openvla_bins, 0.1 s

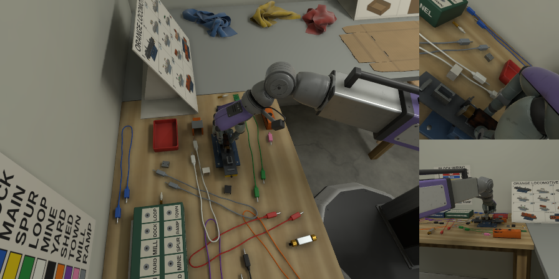R 48 1 690, -1 56 83, -99 10 -7, 0, tips 15 35 122, 16 63 122, 7 36 87, -8 32 78, -18 32 70. Base. Camera 625, 0 -56 -83

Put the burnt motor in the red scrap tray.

128 127 127 128 128 128 0 128 130 127 128 125 127 128 128 128 128 128 128 128 128 128 128 128 128
